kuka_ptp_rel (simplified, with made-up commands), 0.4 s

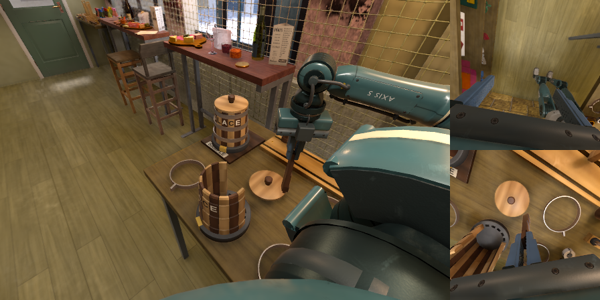R joints 98 110 -92 130 -89 96 70, 251 -446 1076, 0 -1 -100, -76 -64 1, 7. L joints -6 124 23 95 126 -100 17, 372 412 1297, 0 0 -100, 0 -100 0, 110. Torso joints 489. Base. Head -43 41. Camera 91 -57 1425, 55 -51 -66, -68 -73 0

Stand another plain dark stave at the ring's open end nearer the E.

R: PTP_REL {A1 -3.87, A2 -15.10, A3 -0.09, A4 7.92, A5 -0.11, A6 -4.52, A7 34.91}
R: GRIP(0.1)
L: PTP_REL {A1 0.07, A2 -0.01, A3 -0.01, A4 0.06, A5 0.01, A6 -0.02, A7 0.04}
